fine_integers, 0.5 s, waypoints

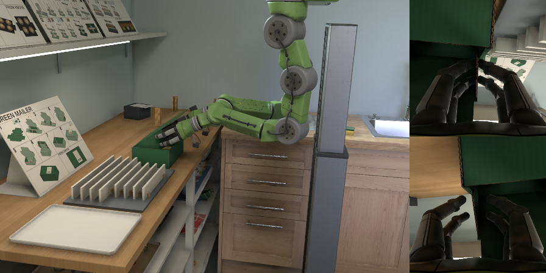R 541 -105 994, 89 -1 -46, 4 100 6, 36, tips 19 -28 146, 18 24 147, -18 24 146, -18 -25 146. L 541 105 997, 89 1 -46, -4 100 -6, 0, tips 18 5 145, 18 -7 145, -18 -7 145, -18 5 145. Base. Camera 48 1719 1477, 18 -95 -27, -98 -20 2
54114,-10513,99441,813,20461,363,3571,1863,-2806,14629,1842,2364,14664,-1842,2357,14649,-1842,-2495,14638,54067,10458,99735,-769,20448,-306,0,1844,494,14530,1842,-707,14512,-1842,-697,14527,-1842,507,14532,0,0,0

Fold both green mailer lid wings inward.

54135,-10513,99468,808,20452,364,7009,1872,-4325,14622,1842,4347,14678,-1842,4322,14669,-1842,-4258,14649,54072,10472,99703,-780,20409,-309,0,1844,-2207,12730,1842,3171,11609,-1842,3208,11565,-1842,-3343,11502,-14,2,-1
